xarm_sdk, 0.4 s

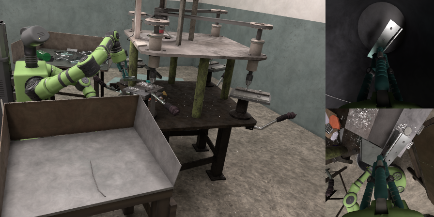R 543 -140 787, 32 -11 -94, 6 -99 13, 12. L 458 24 205, 13 0 -99, -82 -57 -11, 12. Camera 87 -1649 1276, 40 83 -40, 91 -39 9
right.set_servo_cartesian([542.8, -140.0, 787.2, 171.9, -18.1, 5.9])
right.set_gripper_position(103)
left.set_servo_cartesian([458.3, 23.9, 205.2, -173.9, -4.4, -55.7])
left.set_gripper_position(102)

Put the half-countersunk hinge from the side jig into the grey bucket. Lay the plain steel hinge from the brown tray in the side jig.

right.set_servo_cartesian([542.6, -140.0, 787.4, 171.8, -18.1, 5.9])
right.set_gripper_position(60)
left.set_servo_cartesian([460.4, 25.2, 107.3, -168.3, -6.5, -63.2])
left.set_gripper_position(0)
